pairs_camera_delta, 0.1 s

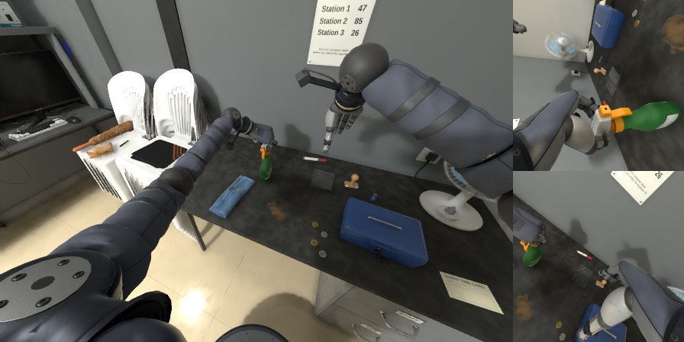R 210 -94 497, 0 75 66, 41 -60 69, 96, tips 15 -12 123, 21 106 124, 4 106 125, -13 107 122, -28 104 102. L 47 -119 784, 25 19 95, -92 -26 29, 26, tips 15 -25 125, 24 -67 126, 6 -64 126, -10 -40 66, -21 -39 60. Camera 637, 0 -75 -66

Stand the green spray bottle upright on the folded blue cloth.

R: position x=+0 y=+0 z=+0 | L: position x=+0 y=+0 z=+0 grip=-8 thumb thumb_x=+0 thumb_y=-5 thumb_z=+0 index index_x=+0 index_y=+6 index_z=+0 middle middle_x=+0 middle_y=+0 middle_z=-1 little little_x=+0 little_y=+0 little_z=+0
